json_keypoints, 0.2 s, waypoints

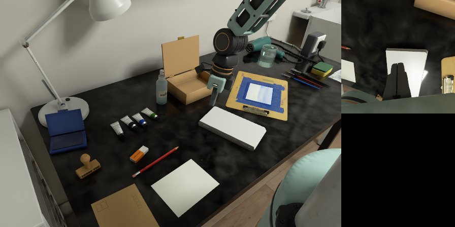R 456 266 62, -11 10 -99, 95 -28 -13, 0. Camera -196 319 544, 77 10 -63, 16 -99 4
{"arm": {"points": [469.3, 253.6, 180.4, 446.7, 268.8, 63.1, 465.6, 263.1, 60.4]}}

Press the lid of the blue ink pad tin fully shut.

{"arm": {"points": [446.2, 325.8, 194.1, 429.7, 341.6, 75.9, 449.4, 338.5, 74.4]}}
